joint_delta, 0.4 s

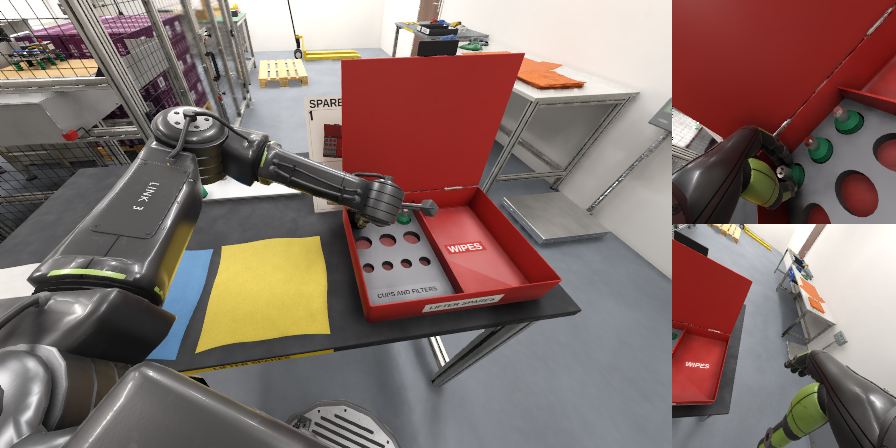R joints -12 132 42 78 119 -82 17, 454 -366 433, 0 0 -100, 100 0 0, 96, tips 15 -12 123, 21 106 124, 4 106 125, -13 107 122, -28 104 102. L joints 98 24 -110 105 47 -90 104, 537 118 49, 14 19 -97, -92 -33 -20, 22, tips 15 -28 125, 24 -65 126, 7 -65 125, -10 -40 66, -21 -39 60. Torso joints 364. Base. Head 20 46. Camera 98 26 484, 65 24 -72, 34 -94 0

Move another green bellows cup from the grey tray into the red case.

R500501501498501499499500 L548509521530548474488500t500500500i500499500m500500500r500500500l500500500 T499 B500500500 E499500
